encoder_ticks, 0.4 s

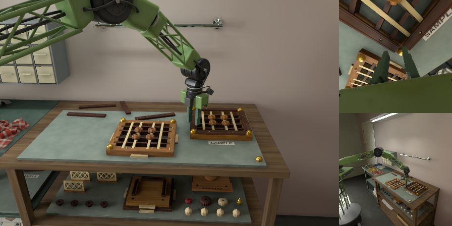R joints 1 71 60 0 49 -3, 1104 -28 70, 0 0 -100, 2 -100 0, 32. Torso joints 816. Base. Camera 274 -727 625, 63 65 -42, 71 -70 -1
2065,2854,2733,2046,2605,2019,32,816,0,0,2048

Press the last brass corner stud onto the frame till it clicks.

2125,2870,2688,2045,2632,1960,32,816,0,0,2048
